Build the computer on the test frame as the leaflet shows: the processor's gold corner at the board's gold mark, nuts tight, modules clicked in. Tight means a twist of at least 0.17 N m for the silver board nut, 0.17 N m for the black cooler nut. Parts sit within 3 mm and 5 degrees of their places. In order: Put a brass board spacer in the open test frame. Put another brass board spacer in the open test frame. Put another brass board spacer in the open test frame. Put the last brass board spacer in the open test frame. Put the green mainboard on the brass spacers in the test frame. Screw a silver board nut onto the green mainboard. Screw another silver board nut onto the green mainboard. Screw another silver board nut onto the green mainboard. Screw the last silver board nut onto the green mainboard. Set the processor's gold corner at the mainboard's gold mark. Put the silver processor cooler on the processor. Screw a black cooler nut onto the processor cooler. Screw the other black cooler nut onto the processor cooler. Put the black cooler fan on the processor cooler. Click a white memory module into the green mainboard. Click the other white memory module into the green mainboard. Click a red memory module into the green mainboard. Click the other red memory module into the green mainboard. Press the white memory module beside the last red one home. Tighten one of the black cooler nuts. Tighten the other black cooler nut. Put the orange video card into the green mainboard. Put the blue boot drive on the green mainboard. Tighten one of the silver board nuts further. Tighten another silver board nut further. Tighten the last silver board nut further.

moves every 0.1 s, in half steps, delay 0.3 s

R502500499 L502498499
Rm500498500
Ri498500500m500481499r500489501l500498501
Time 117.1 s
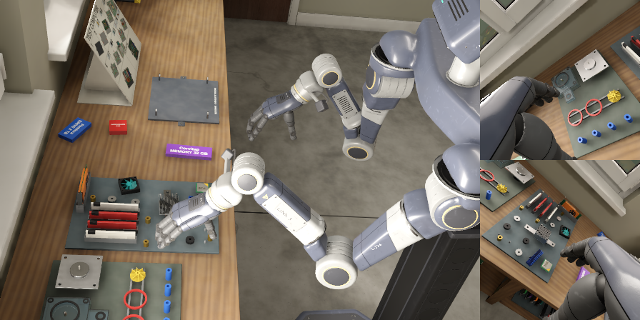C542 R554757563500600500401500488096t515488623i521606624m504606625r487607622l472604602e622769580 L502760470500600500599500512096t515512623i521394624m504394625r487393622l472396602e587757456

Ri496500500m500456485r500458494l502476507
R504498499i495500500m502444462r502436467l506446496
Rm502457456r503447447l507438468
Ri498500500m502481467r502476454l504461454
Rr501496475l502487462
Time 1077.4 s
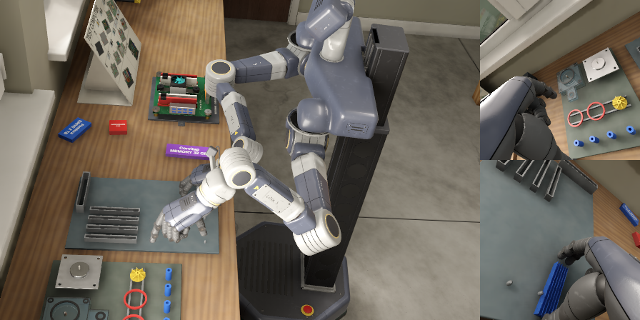C542 R509821559500600500401500514090t515494625i524599625m507599626r490541566l478539560e517760630 L497764473500600499596501528072t515513623i515394623m506457574r490460566l479461559e580765485

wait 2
Rt500502500i500495500m500497500
Rt500503500m500496500
Ri500495500m500496500
Rt500503500i500495500m500496500
Rt500503500i500495500m500496500
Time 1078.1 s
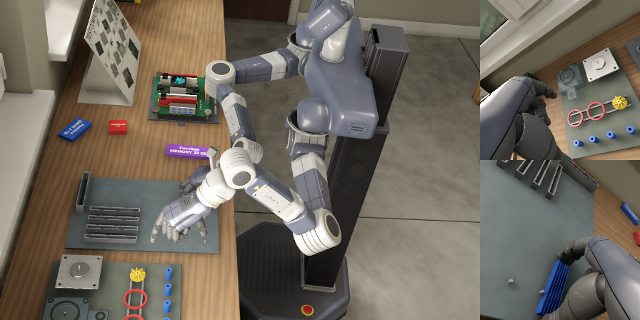C542 R509821559500600500401500514085t515496625i524595625m506597626r490541566l478539560e517760630 L497764473500600499596501528072t515513623i515394623m506457574r490460566l479461559e580765485

Ri500495500m500495500
Rt500498500i500499500m500495500
Rm500495500
Ri500501500m500495500
Ri500499500m500500499
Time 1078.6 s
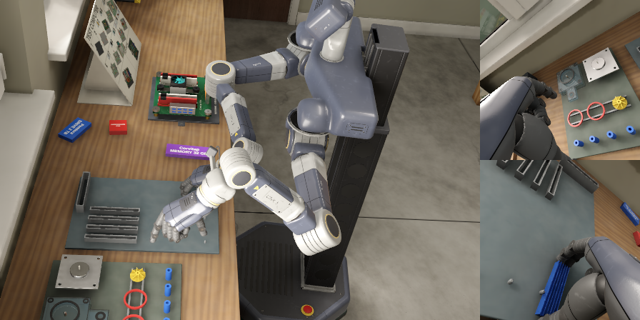C542 R509821559500600500401500514078t515498625i524591625m506592626r490541566l478539560e517760630 L497764473500600499596501528072t515513623i515394623m506457574r490460566l479461559e580765485

Rt500507501i500495500m500498499l501500499
Rt500515501i499492500m500495499r500500497l501500497
Rt500519501i499491500m500492499
Rt501517501r500500497
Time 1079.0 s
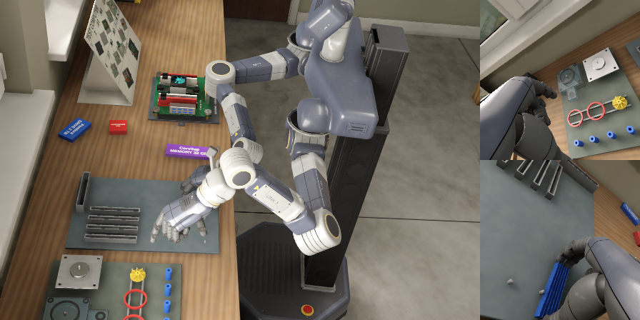C542 R509821559500600500401500514080t515495625i524591625m506590625r490541566l478539560e517760630 L497764473500600499596501528072t515513623i515394623m506457574r490460566l479461559e580765485

Rt501517501i499490500m500490499r500500497l501500498
Rl501501498
Rr500500497l501501498
Rr500501497l500500498
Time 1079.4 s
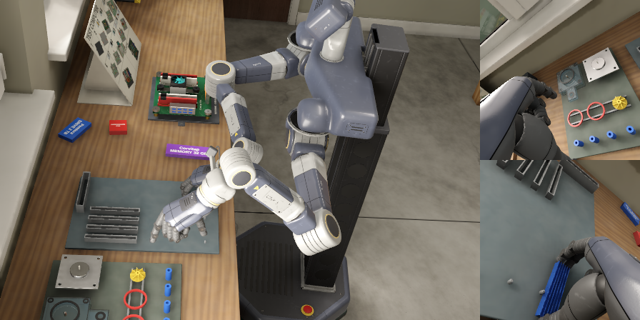C542 R510821559500600500401500514075t515499625i523589625m506589625r490541562l479539556e517760630 L497764473500600499596501528072t515513623i515394623m506457574r490460566l479461559e580765485

hold
Rr500501497l500500498
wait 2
Ri500490500m500491500r500501498l500501499
hold
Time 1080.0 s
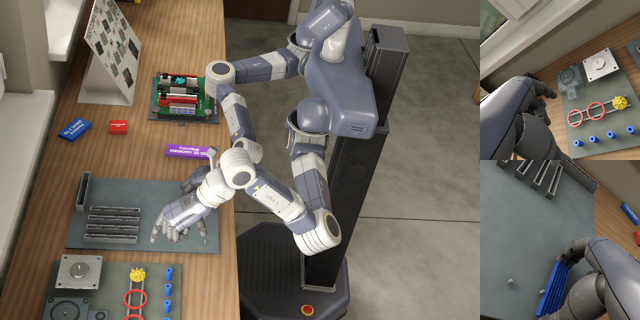C542 R509821559500600500401500514075t515499625i523589625m506589625r490542557l479540553e517760630 L497764473500600499596501528072t515513623i515394623m506457574r490460566l479461559e580765485

hold
hold
hold
R501468502
R501436504
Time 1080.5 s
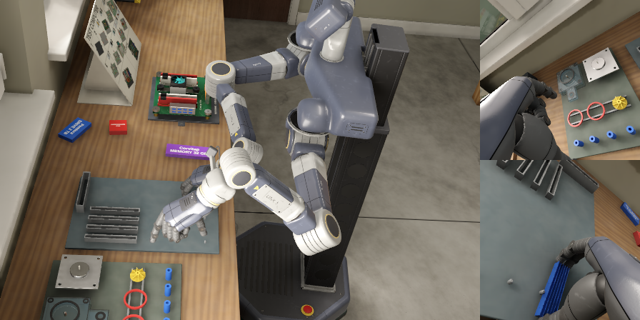C542 R509821559500600500401500514075t515499625i524589625m507589625r490542556l478541552e517760630 L497764473500600499596501528072t515513623i515394623m506457574r490460566l479461559e580765485

R499418520500498500500e489456517
R497414538500496500500e483450536 Le500498500
R492424560e477458559
R490442579500496500500e476454576
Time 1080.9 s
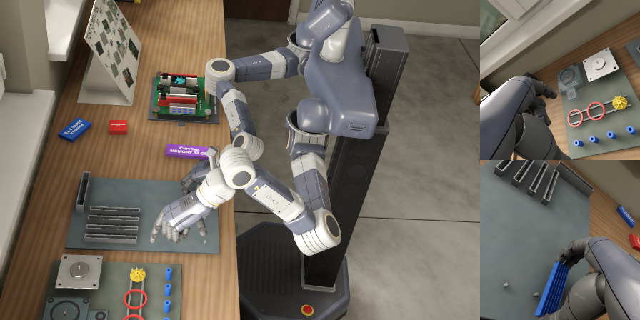C542 R509812559500600500401500514075t515499625i524589625m507589625r490542556l478541552e516754632 L497764473500600499596501528072t515513623i515394623m506457574r490460566l479461559e580765485

R486460591e479452591
R486476598500498500500e485468597
R487486600502498499500e489488602
R486494601502496499500e497494603
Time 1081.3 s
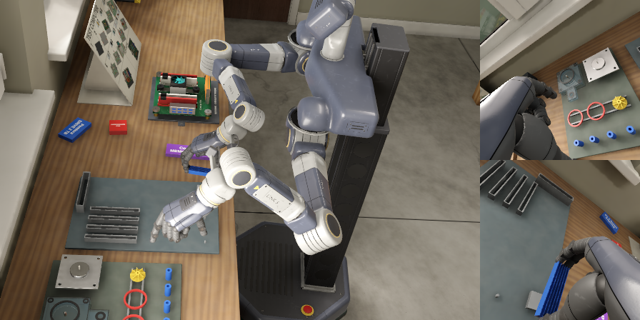C542 R507797574500600500401500511075t515499625i524589625m507589625r490542556l478541552e511744649 L497764473500600499596501528072t515513623i515394623m506457574r490460566l479461559e580764485

R486498601e505496608
R487498603500498500500e514500611
R487498603500496500500e525502613
R486500601e535500614
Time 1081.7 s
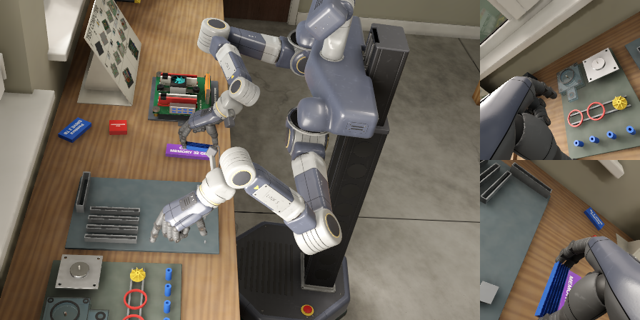C542 R503795596500600500400500509075t515499625i524589625m507589625r490542556l478541552e510742673 L497764473500600499596501528072t515513623i515394623m506457574r490460566l479461559e580764485

R486500601500498500500
R486498601500498500500
R487498603502496499500e570510605
R487498603e580520601
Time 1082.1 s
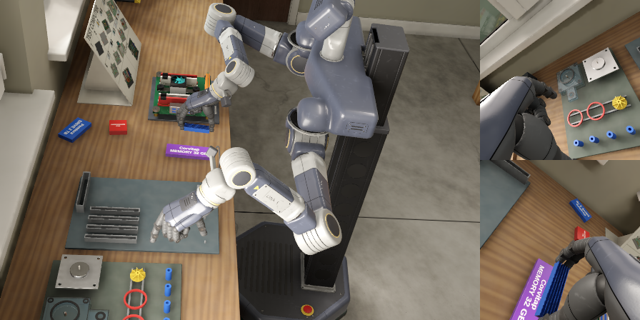C542 R500795619500600500400500506075t515499625i524589625m507589625r490542556l478541552e518743699 L497764473499600499596501528072t515513623i515394623m506457574r490460566l479461559e580764485

R486500601501498502500
R484500602501498502500
R485498604500498500500
R487498603500496500500e606522561
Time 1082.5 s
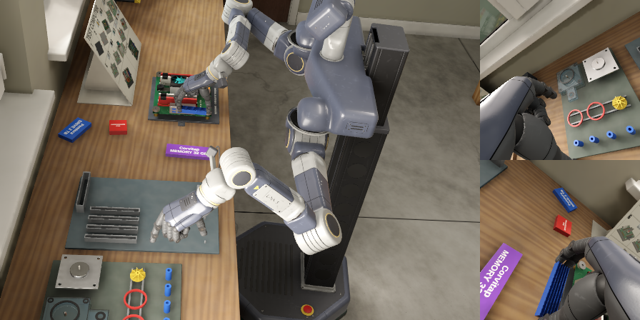C542 R497795641500600500400500504075t515499625i524589625m507589625r490542556l478541552e536747721 L497764473500600499596501528072t515513623i515394623m506457574r490460566l479461559e580765485

R487500603e603518546 Le500496500
R485500604500498500500e594518533
R486500601500496500500e589518525
R486498601
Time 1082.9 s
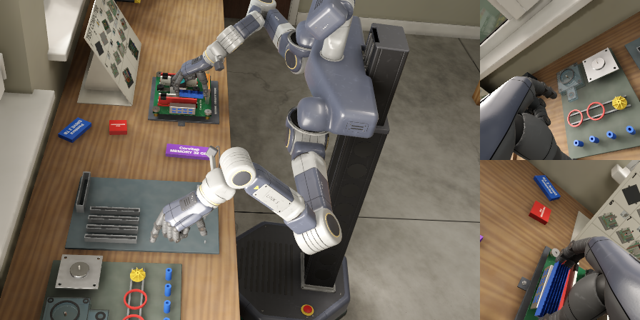C542 R493794664500600500400500501075t515499625i524589625m507589625r490542556l478541552e559752735 L497764473500600499596501528072t515513623i515394623m506457574r490460566l479461559e580764485

R486500601501498502500
R486500601501496502500
R486506601e542518501
R485516597500498500500e534514501
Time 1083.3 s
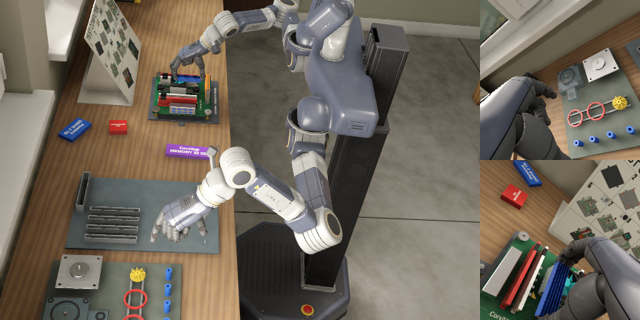C542 R490795687500600500400500500075t515499625i524589625m507589625r490542556l478541552e576757739 L497764473500600499596501528072t515513623i515394623m506457574r490460566l479461559e580764485

R489538584500496500500
R491556566
R497560538
R500554514501498502500
